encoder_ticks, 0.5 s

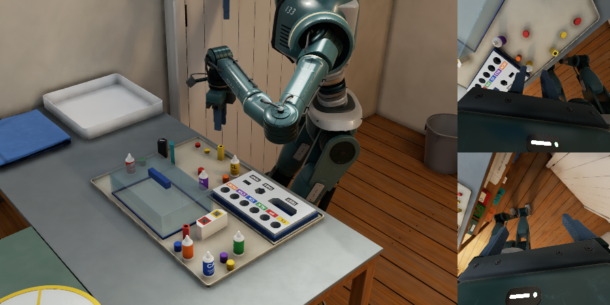R joints -7 118 27 129 123 -87 46, 306 -294 350, 0 0 -100, 0 -100 0, 110. L joints 49 59 -50 131 77 -105 43, 336 238 176, -1 0 -100, -34 -94 0, 30. Torso joints 439. Base. Camera 353 1710 985, -2 -85 -53, -100 3 0
1973,3391,2356,3511,3452,1062,2571,110,2607,2725,1474,3540,2926,852,2536,30,439,0,0,2048

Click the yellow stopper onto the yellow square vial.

1973,3391,2356,3511,3453,1062,2571,110,2574,2537,1342,3394,2741,913,2444,30,439,0,0,2048
